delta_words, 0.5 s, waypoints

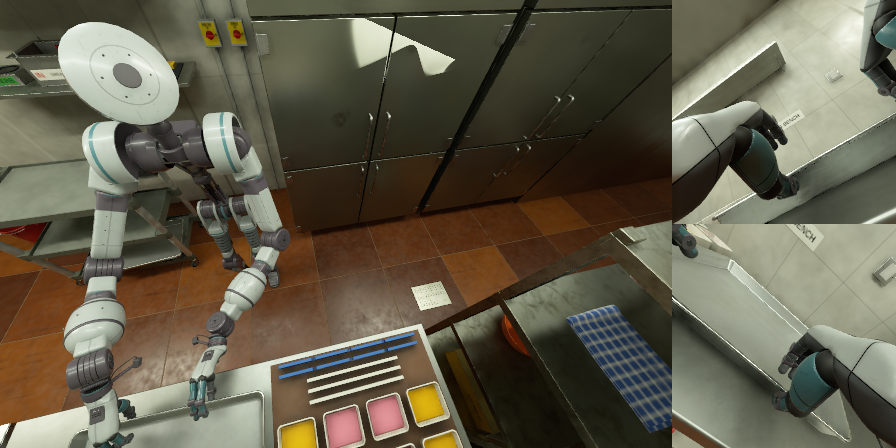R -651 995 -126, -4 97 -24, 30 -22 -93, 34, tips 21 31 153, 30 86 155, 6 85 154. L -407 966 -69, 19 40 -90, -7 92 39, 60, tips 22 -17 153, 30 -98 155, 5 -98 154. Base. Camera 1941, 2 82 57, 100 -3 0

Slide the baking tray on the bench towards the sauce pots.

R near 1 tipnear 1 close 1t500500500i500500500m500500500 L left 1 up 1 tipaway 0 close 15t499494499i500500500 B500500500
